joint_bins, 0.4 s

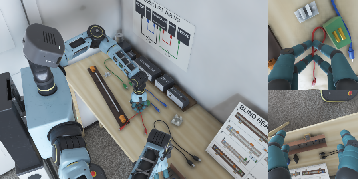R joints -21 96 24 131 97 -89 -47, 353 -321 193, 0 0 -100, 0 100 0, 112, tips 19 -66 131, 19 66 131, -19 66 131, -19 -66 131. L joints 94 31 -120 95 -89 62 53, 468 131 28, 0 0 -100, 99 -16 0, 0, tips 19 6 132, 19 -9 132, -19 -7 132, -19 6 132. Torso joints 659. Base. Camera 110 -727 1142, 25 65 -72, 93 -36 0

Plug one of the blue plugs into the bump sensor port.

128 129 128 128 128 129 128 255 128 128 128 128 128 128 128 128 128 128 128 128 125 126 127 125 126 126 128 0 128 128 128 128 128 128 128 128 128 128 128 128 128 128 128 128
